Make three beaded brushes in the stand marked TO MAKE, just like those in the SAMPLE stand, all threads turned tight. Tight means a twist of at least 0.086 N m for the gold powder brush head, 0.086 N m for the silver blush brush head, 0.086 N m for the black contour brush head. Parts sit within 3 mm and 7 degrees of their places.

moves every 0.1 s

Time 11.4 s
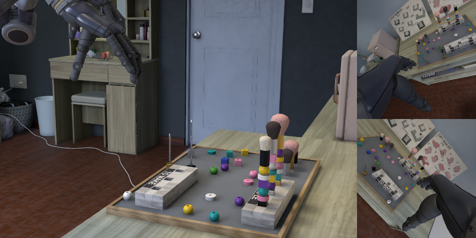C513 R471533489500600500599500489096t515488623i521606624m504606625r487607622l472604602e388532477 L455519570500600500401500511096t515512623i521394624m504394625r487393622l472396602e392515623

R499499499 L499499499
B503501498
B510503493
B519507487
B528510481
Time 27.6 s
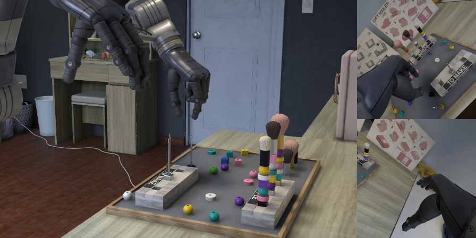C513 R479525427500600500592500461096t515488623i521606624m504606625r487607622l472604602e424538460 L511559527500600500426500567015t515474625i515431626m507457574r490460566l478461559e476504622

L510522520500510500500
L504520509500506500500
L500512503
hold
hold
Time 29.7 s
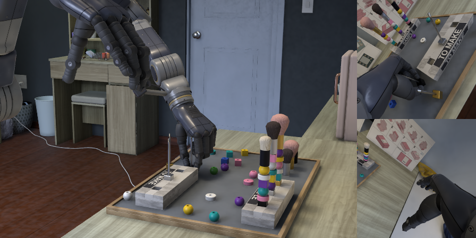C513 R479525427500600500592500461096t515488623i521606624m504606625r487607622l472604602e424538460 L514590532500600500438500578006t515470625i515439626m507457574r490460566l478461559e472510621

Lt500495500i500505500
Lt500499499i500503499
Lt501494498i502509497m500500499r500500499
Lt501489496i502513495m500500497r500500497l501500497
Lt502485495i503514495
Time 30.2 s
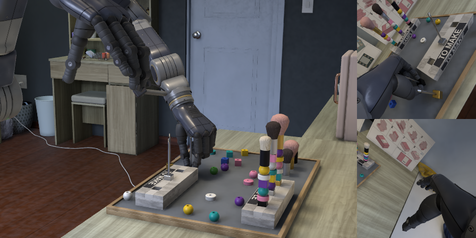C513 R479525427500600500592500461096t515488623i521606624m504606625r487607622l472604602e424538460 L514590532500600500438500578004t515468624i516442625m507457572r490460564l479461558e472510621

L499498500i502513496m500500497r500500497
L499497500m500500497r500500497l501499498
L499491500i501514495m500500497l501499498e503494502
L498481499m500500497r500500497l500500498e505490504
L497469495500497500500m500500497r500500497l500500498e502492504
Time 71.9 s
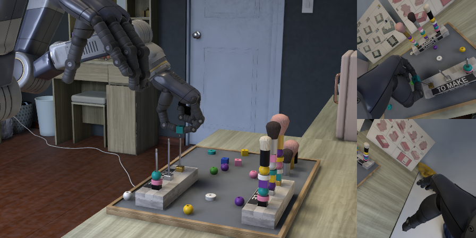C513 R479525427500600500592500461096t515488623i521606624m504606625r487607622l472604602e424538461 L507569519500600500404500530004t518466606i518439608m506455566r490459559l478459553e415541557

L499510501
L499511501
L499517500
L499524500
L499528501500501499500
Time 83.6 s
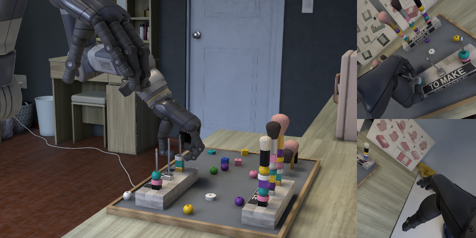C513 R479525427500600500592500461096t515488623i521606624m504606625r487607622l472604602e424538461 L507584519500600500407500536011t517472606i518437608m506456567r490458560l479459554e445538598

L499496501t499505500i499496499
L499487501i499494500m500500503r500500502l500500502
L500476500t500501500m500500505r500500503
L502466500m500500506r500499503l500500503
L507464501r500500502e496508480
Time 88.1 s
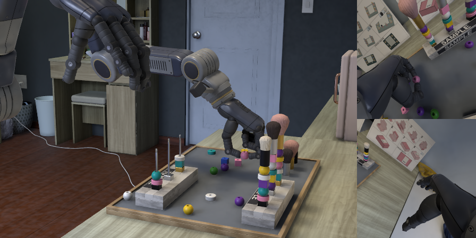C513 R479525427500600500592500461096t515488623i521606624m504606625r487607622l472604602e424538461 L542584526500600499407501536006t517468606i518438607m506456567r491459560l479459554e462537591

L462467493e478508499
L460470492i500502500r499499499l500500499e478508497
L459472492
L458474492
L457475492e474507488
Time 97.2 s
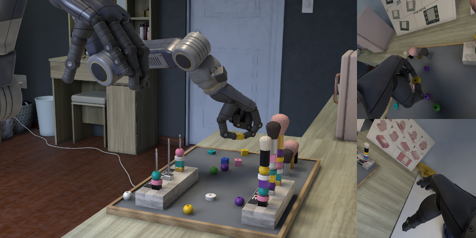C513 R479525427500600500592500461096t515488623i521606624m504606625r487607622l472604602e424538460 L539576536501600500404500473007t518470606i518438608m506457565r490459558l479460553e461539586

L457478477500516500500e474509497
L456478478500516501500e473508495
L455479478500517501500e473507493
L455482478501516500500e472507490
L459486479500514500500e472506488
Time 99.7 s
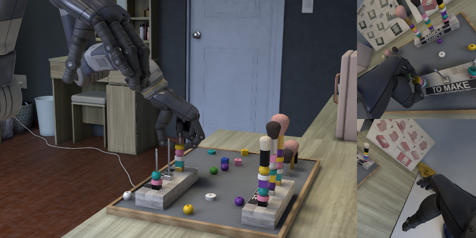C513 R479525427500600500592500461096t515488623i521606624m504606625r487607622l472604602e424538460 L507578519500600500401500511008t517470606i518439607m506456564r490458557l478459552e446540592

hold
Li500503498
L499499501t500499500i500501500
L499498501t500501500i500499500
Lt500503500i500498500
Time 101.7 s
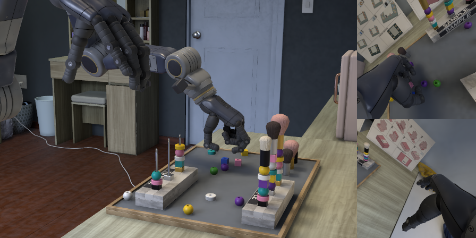C513 R479525427500600500592500461096t515488623i521606624m504606625r487607622l472604602e424538460 L534586540500600500406500535017t516475606i517431608m506457574r490459565l479460559e451535603

L499514501r500501501
hold
hold
L499499500
L499501500
L500508500
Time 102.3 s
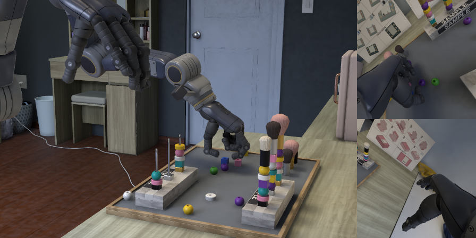C513 R479525427500600500592500461096t515488623i521606624m504606625r487607622l472604602e424538460 L534590541500600500407501536017t516475606i517431608m506457574r490460566l478461560e451535603

L500515499
L499517500
L499514500
L499508500
hold
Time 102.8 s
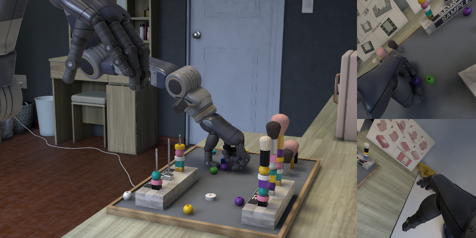C513 R479525427500600500592500461096t515488623i521606624m504606625r487607622l472604602e424538460 L534597540500600500407500536017t516475606i517431608m506457574r490460566l478461560e450536601

hold
Lt501496500i501504500
Lt501495500i501505500
Li501505500
Li500505500
Li500505500
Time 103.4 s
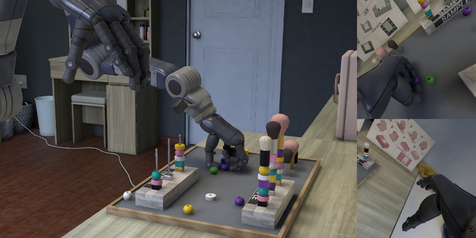C513 R479525427500600500592500461096t515488623i521606624m504606625r487607622l472604602e424538460 L534597540500600500407501536009t517471606i518437608m506457574r490460566l478461560e450536601

Lt500498500
Lt500501499i500501499
Lt500499498i500502498m500500498r500500498l501499498
Lt500499499m500500497r500500497
L499498500t500497499i500503499m500500497l501500497
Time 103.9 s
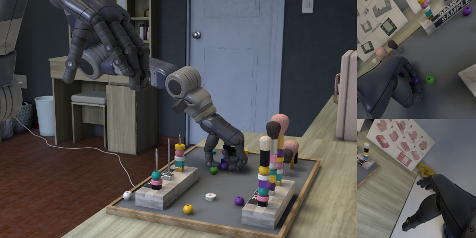C513 R479525427500600500592500461096t515488623i521606624m504606625r487607622l472604602e424538460 L534597540500600500407501536008t517471606i518439607m507457573r490460565l479461559e450536601

L499495500m500500497r500500497l500500498
L497486499m500500497r500500497l500500498
L494476497m500500497l500500498e503496506
L487467491m500500497r500499498l500499498e500498504
L479461484i501503499l500499498e496501499
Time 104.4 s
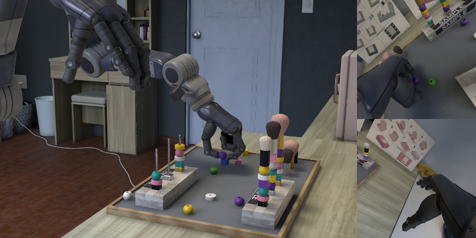C513 R479525427500600500592500461096t515488623i521606624m504606625r487607622l472604602e424538460 L532588538501600500407501536006t517469606i518439607m507457568r490460561l479460555e450535603

L472461478
L469463476
L467465475t501498500i500503499m500499499r499499499
L467467475
L469473476
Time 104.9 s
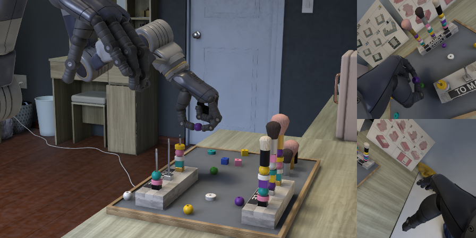C513 R479525427500600500592500461096t515488623i521606624m504606625r487607622l472604602e424538460 L516568525501600499407501536006t518469606i518440607m507456566r490458559l478459554e447538598

L472480479
L481492486
L489503493
hold
hold
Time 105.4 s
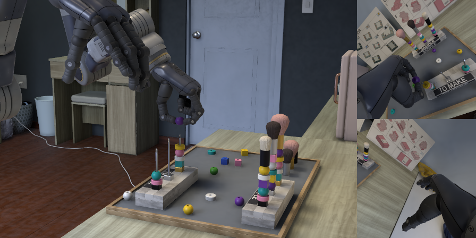C513 R479525427500600500592500461096t515488623i521606624m504606625r487607622l472604602e424538460 L507564519500600500407501536006t518469606i518439608m507456566r490458559l478459554e447540594

hold
L499500500
L499501500
L499507500
L499513501
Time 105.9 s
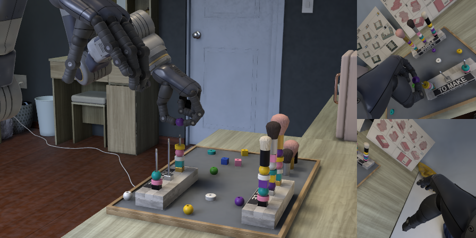C513 R479525427500600500592500461096t515488623i521606624m504606625r487607622l472604602e424538460 L507565518500600500407501536006t518469606i518439608m507456566r490458559l478459554e447540594

L499513501
L499510501
L499510501
L499511500
L499512500
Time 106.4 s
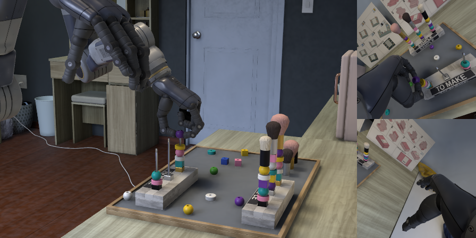C513 R479525427500600500592500461096t515488623i521606624m504606625r487607622l472604602e424538460 L507572519500600500407501536006t518469606i518439608m507456566r490458559l478459554e447538597

L499512500
L499507501
hold
hold
hold
Li500502499
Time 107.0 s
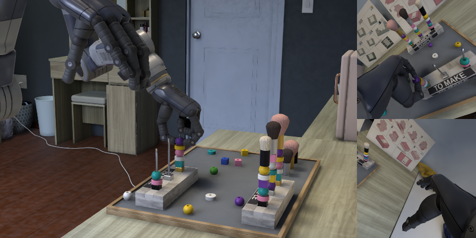C513 R479525427500600500592500461096t515488623i521606624m504606625r487607622l472604602e424538460 L507576519500600500407500536006t518468606i518439608m507456566r490458559l478459554e447538598

L499498500t500500499i500501500
Lt500502500i500499500
L499498500t500503500i500497500
L499498500t500505501i500496499
L499497500t499506501i499494500m500500502r500500502l500500501
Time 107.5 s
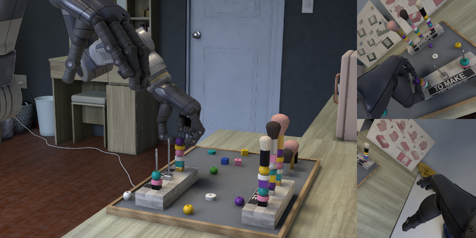C513 R479525427500600500592500461096t515488623i521606624m504606625r487607622l472604602e424538460 L507575519500600500407501536010t518472606i518436608m507456566r490458559l478459554e447538598

L500489501t499503500m500501505l500500502
L502482502500498500500m500500506
L509481503500491500500m500500505r500500502l500500502
L515484505500485500500r500500502
L518490507500483500500m500500502r500500502l500500502
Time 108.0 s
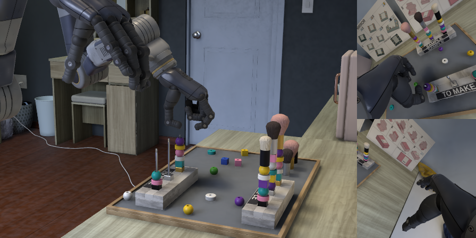C513 R479525427500600500592500461096t515488623i521606624m504606625r487607622l472604602e424538460 L512567520500600499402500521016t517475606i517432608m507456573r490458563l478459557e445541590

L519497509500482500500r500500502
L520502510501482500500r500500502
L521502510501482500500
L522502510500481499500r500501501l501501501
L522504509500481499500r500501501
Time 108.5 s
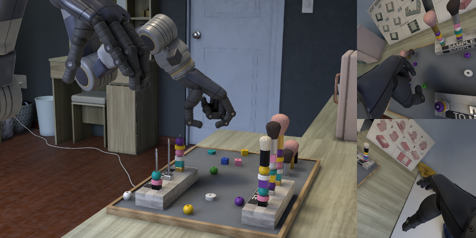C513 R480525427500600500592500461096t515488623i521606624m504606625r487607622l472604602e424538460 L524568525500600500401500487016t517475606i517432608m507456574r490459565l478460558e451542582

L521505508500482499500
L520505508500482499500r500501501l501501501
L520506508500482500500
L520508508500482500500
L520508508500483500500
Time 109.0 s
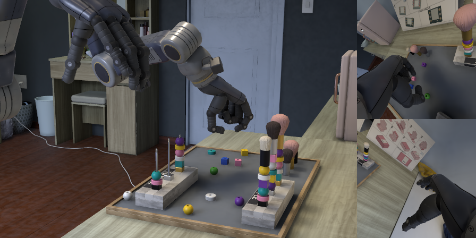C513 R479525427500600500592500461096t515488623i521606624m504606625r487607622l472604602e424538461 L534571529500600500410500457016t517475606i517432608m507456574r490460566l479461559e465538580

L519509508500483500500
L519509508500482499500
L519509508500482499500
L518510508500482500500
L518511508500482500500e521488488
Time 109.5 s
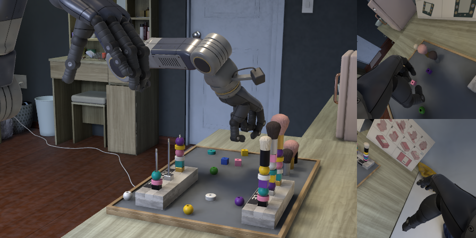C513 R479525427500600500592500461096t515488623i521606624m504606625r487607622l472604602e424538461 L546578534500600500432500427016t517475606i517432608m507456574r490460566l479461559e475534574

L518512507500482500500
L517512507500482499500
L516514507500483499500
L514515506500484500500
L510516505500488500500
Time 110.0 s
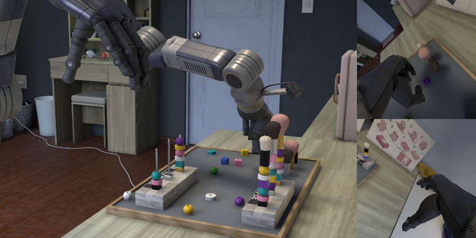C513 R479525427500600500592500461096t515488623i521606624m504606625r487607622l472604602e424538461 L555586537500600500458500409016t517475606i517432608m507456574r490460566l479461559e484527565

L506516503500494500500
L502511502
hold
hold
hold
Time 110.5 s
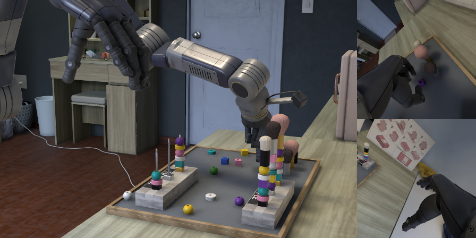C513 R479525427500600500592500461096t515488623i521606624m504606625r487607622l472604602e424538461 L557590538500600500461500408016t517475606i517432608m507456574r490460566l479461559e486526562

L499508501
L499516501
L498517501
L498514501
L499508501
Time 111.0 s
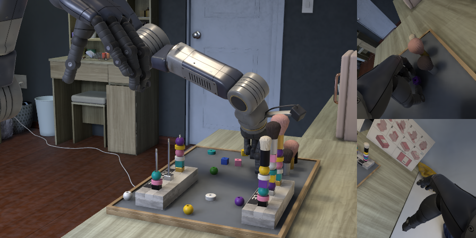C513 R479525427500600500592500461096t515488623i521606624m504606625r487607622l472604602e424538461 L556597538500600501461500408016t517475606i517432608m507456574r490460566l479461559e486526560

hold
hold
hold
Lt500491500i501508500
Lt500496500i500502500
Lt500497499i500503499m500500498r500499498l500499498
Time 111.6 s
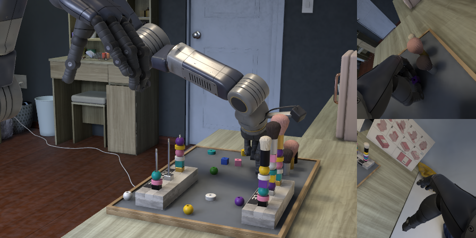C513 R479525427500600500592500461096t515488623i521606624m504606625r487607622l472604602e424538461 L557597538500600500461500408009t517470607i518436608m507456574r490460566l479461559e486525560

Lt501497500i501505500m499500500r500499500l500499500
Lt500497500i500505500l500500501
Lt500498500i500505500m500500501r500500501
Lt500502499i500501499
Lt500499498i500503498m500500499r500500498l500500498
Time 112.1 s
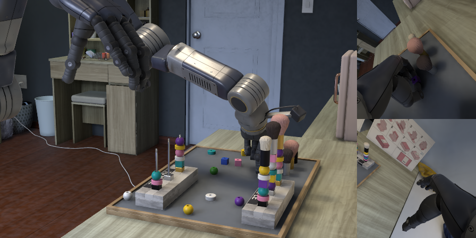C513 R479525427500600500592500461096t515488623i521606624m504606625r487607622l472604602e424538461 L557597538500600500461500408006t517469606i518440608m506456574r490459566l479461560e486525560

L499498500i501503498m500500497r500500497l501500497
L499497500t500497499
L497491500i500503499m500500497r500500497l501499497
L495482498500501499500m500500497r500500497
L490476494500505500500i500504499m500500497l500500498
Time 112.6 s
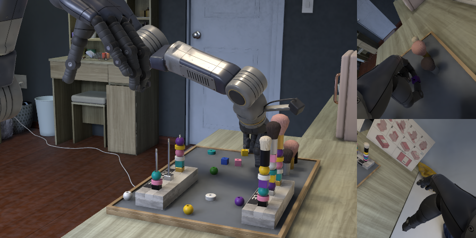C513 R479525427500600500592500461096t515488623i521606624m504606625r487607622l472604602e424538461 L556593537500600500460501408004t518467606i518440608m506456570r490459562l479460556e485526562

L483475488500512500500m500500497r500500497l500500498e490509517
L477476484500518500500
L474477483500519500500
L474479482500519500500i501504498m500499498r500499499l500499499
L474480481500520500500
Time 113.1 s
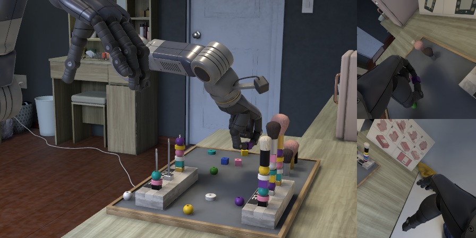C513 R479525427500600500592500461096t515488623i521606624m504606625r487607622l472604602e424538461 L543580528501600500432501427004t518467606i518440608m506456566r490459559l478459553e477533570

L474481481500520501500
L473482481500519501500
L473483480500519500500
L473483480500519500500e493504506
L472483480500519500500e494502506
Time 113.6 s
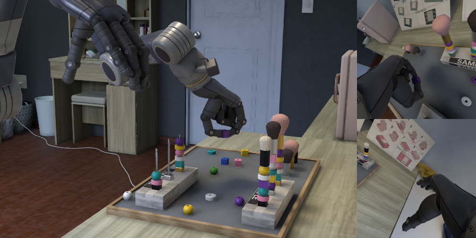C513 R479525427500600500592500461096t515488623i521606624m504606625r487607622l472604602e424538460 L529570517500600500410500456005t518467606i518440608m506455565r490459559l478459553e470537574

L472484480500519500500e494502504
L472485480500519500500e495503502
L472486480500520500500e496502501
L472487479500520501500e497501501
L471488479500519501500e499500500
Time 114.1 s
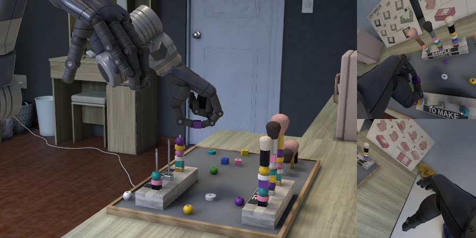C513 R479525427500600500592500461096t515488623i521606624m504606625r487607622l472604602e424538461 L515563506500600500401500489005t518467606i518440608m506455565r490459559l478459553e467538575

L471489479499519500500e501500499
L470490479499519500500
L470494479500519500500
L470499478500520500500
L476506482500516500500
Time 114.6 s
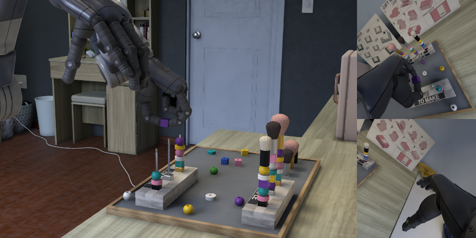C513 R479525427500600500592500461096t515488623i521606624m504606625r487607622l472604602e424538460 L498560493501600500404501528005t518467606i518440608m506455565r490459559l478459553e467538574

L484515489500508500500
L492515495
L497508499
hold
hold
hold
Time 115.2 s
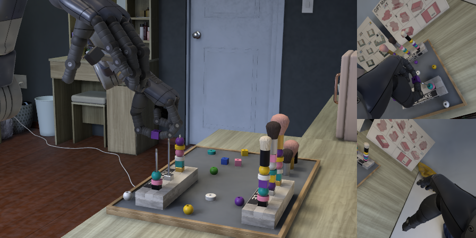C513 R479525427500600500592500461096t515488623i521606624m504606625r487607622l472604602e424538460 L495564491501600500405500532005t518467606i518440608m506455565r490459559l478459553e464539574

hold
hold
L500499502
hold
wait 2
L499507500e500500502
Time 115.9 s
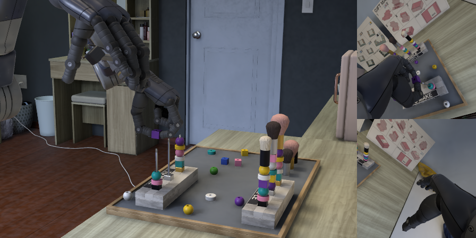C513 R479525427500600500592500461096t515488623i521606624m504606625r487607622l472604602e424538460 L495565491501600500405501532005t518467606i518440608m506455565r490459559l478459553e464539574

L498513500t501499500r500499499e496501504
L498513501e494502503
L498510501
L498510501
L499511501
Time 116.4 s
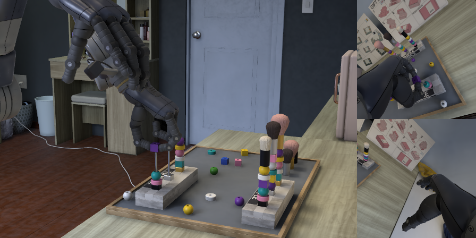C513 R479525427500600500592500461096t515488623i521606624m504606625r487607622l472604602e424538460 L495571491500600500405500532005t519468606i518440608m506455565r490458558l478459553e461540576

L500517501
L499523500
L498522501
L498516501e495501503
L499508501
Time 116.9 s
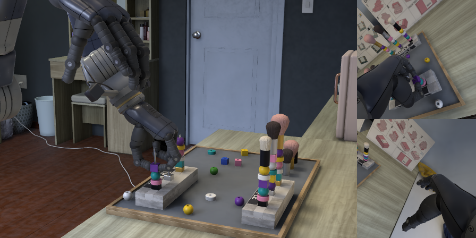C513 R479525427500600500592500461096t515488623i521606624m504606625r487607622l472604602e424538460 L495581491501600500405500532005t519468606i518440608m506455565r490458558l478459553e456542577

hold
hold
Li500503498
L499499501t500499500i500501500
L499498501t500501500i500499500
Lt500503501i500498500
